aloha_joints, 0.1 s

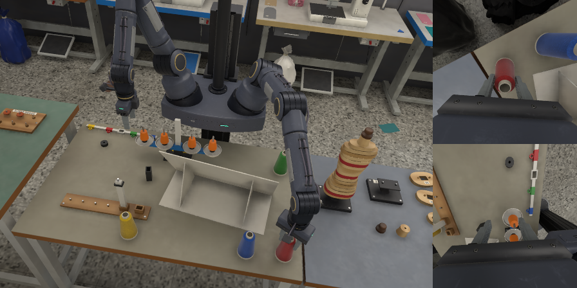R joints 23 6 1 133 -32 37 -87, 283 -318 199, 0 0 -100, -100 0 0, 60. L joints 7 71 -21 41 0 65 -44, 651 347 92, 0 0 -100, -50 -86 0, 44. Torso joints 569. Base. Camera 1260 121 1099, -71 -6 -70, -14 99 6
[0.128, 1.235, -0.371, 0.717, 0.008, 1.126, -0.771, 0.40, 0.393, 0.103, 0.014, 2.328, -0.550, 0.653, -1.515, 0.54, 0.569, 0.000, 0.000, 0.000]

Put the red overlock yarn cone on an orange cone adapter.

[0.127, 1.234, -0.371, 0.720, 0.007, 1.121, -0.770, 0.25, 0.458, 0.146, -0.011, 2.168, -0.477, 0.723, -1.692, 0.54, 0.569, 0.000, 0.000, 0.000]
